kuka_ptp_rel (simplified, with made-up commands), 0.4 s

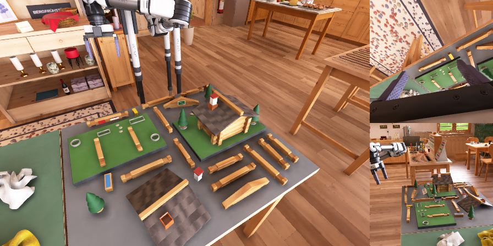R joints -9 109 70 122 79 100 75, 500 -321 1048, 26 -6 -96, 18 98 -1, 110. Torso joints 599. Base. Camera 1399 -266 1372, -69 26 -67, 35 94 0

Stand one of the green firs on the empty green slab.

PTP_REL {A1 -17.13, A2 -3.20, A3 -3.28, A4 7.78, A5 5.47, A6 -2.89, A7 13.52}
SET_torso({t1 1.3})
